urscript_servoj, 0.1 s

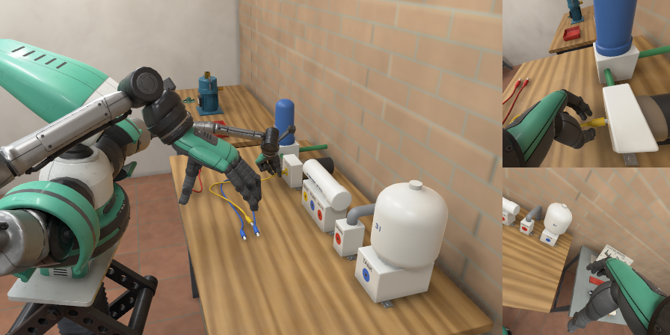R joints 17 124 34 117 -62 78 -139, 386 -244 436, 0 0 -100, 100 0 0, 96, tips 15 -12 123, 21 106 124, 4 106 125, -13 107 122, -28 104 102. L joints 81 65 -83 71 52 -86 139, 545 581 51, 36 7 -93, 51 -85 14, 22, tips 14 -28 124, 23 -66 126, 6 -65 126, -10 -41 61, -21 -40 55. Torso joints 240. Base. Camera 438 -841 793, 1 89 -45, 100 -1 -1
servoj([0.2952, 2.1633, 0.5865, 2.0356, -1.0870, 1.3695, -2.4191]) # right
rq_move(0) # right
set_thumb([0.015, -0.012, 0.123]) # right
set_index([0.021, 0.106, 0.124]) # right
set_middle([0.004, 0.106, 0.125]) # right
set_ring([-0.013, 0.107, 0.122]) # right
set_little([-0.028, 0.104, 0.102]) # right
servoj([1.4189, 1.1336, -1.4564, 1.2324, 0.9082, -1.5051, 2.4265]) # left
rq_move(196) # left
set_thumb([0.014, -0.028, 0.124]) # left
set_index([0.023, -0.066, 0.126]) # left
set_middle([0.006, -0.065, 0.126]) # left
set_ring([-0.010, -0.041, 0.061]) # left
set_little([-0.021, -0.040, 0.055]) # left
set_torso([0.240])
set_base([0.000, 0.000, 0.0000])

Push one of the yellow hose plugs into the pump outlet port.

servoj([1.4129, 1.1286, -1.4529, 1.2391, 0.9024, -1.5331, 2.4852]) # left
rq_move(226) # left
set_thumb([0.015, -0.034, 0.124]) # left
set_index([0.023, -0.060, 0.126]) # left
set_middle([0.006, -0.059, 0.126]) # left
set_ring([-0.010, -0.040, 0.066]) # left
set_little([-0.021, -0.039, 0.060]) # left
set_base([0.000, 0.000, -0.0004])
